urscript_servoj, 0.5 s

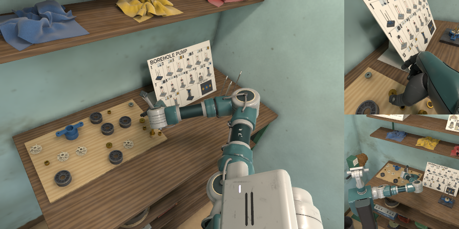R joints 61 103 -79 116 -146 82 -19, 381 -608 109, 56 -32 -76, -48 -87 1, 46, tips 15 5 125, 15 88 126, 6 43 74, -10 40 66, -21 39 59. Torso joints 719. Base. Camera 226 129 886, 4 -69 -72, -98 -18 12
servoj([1.0724, 1.7938, -1.3826, 2.0313, -2.5475, 1.4264, -0.3398])
rq_move(133)
set_thumb([0.015, 0.005, 0.125])
set_index([0.015, 0.088, 0.126])
set_middle([0.006, 0.043, 0.074])
set_ring([-0.010, 0.040, 0.066])
set_little([-0.021, 0.039, 0.059])
set_torso([0.719])
set_base([0.000, 0.000, 0.0000])

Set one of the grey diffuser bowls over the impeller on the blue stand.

servoj([1.0395, 1.5332, -1.3635, 1.9207, -2.6144, 1.5091, -0.3044])
rq_move(134)
set_index([0.015, 0.089, 0.126])
set_ring([-0.010, 0.041, 0.066])
set_base([0.000, 0.000, 0.0001])
